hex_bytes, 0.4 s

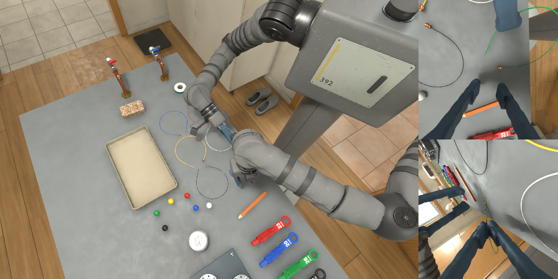R 131 762 354, 64 44 -64, -5 85 53, 0. L 148 761 235, 13 99 -2, 97 -12 19, 32. Camera 815, 2 89 46, 100 -3 0

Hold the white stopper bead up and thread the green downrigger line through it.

7935EB6BB7E877D4D8FFE61163671A92D6FB9F0BCB
